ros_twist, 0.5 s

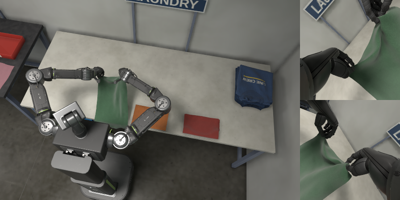R 554 -88 1099, 7 4 -100, 87 49 9, 0, tips 13 42 101, 22 52 106, 3 41 102, -11 42 102, -23 43 92. L 554 71 1064, 8 -2 -100, -97 25 -8, 0, tips 15 -37 101, 19 -51 106, 3 -49 104, -10 -44 103, -23 -45 92. Base. Camera -272 -410 2467, 45 6 -89, 18 -98 2

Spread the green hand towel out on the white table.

right_twist: {linear: {x: -0.003, y: 0.000, z: 0.002}, angular: {x: 0.00, y: 0.00, z: 0.00}}
right_gripper: {position: 0.000}
right_thumb: {thumb_x: 0.000, thumb_y: 0.000, thumb_z: 0.000}
right_index: {index_x: 0.000, index_y: 0.000, index_z: 0.000}
right_middle: {middle_x: 0.000, middle_y: 0.000, middle_z: 0.000}
right_ring: {ring_x: 0.000, ring_y: 0.000, ring_z: 0.000}
right_little: {little_x: 0.000, little_y: 0.000, little_z: 0.000}
left_twist: {linear: {x: -0.003, y: 0.000, z: 0.002}, angular: {x: 0.00, y: 0.00, z: 0.00}}
left_gripper: {position: 0.000}
left_thumb: {thumb_x: 0.000, thumb_y: 0.000, thumb_z: 0.000}
left_index: {index_x: 0.000, index_y: 0.000, index_z: 0.000}
left_middle: {middle_x: 0.000, middle_y: 0.000, middle_z: 0.000}
left_ring: {ring_x: 0.000, ring_y: 0.000, ring_z: 0.000}
left_little: {little_x: 0.000, little_y: 0.000, little_z: 0.000}
cmd_vel: {linear: {x: 0.035, y: 0.000}, angular: {z: 0.000}}
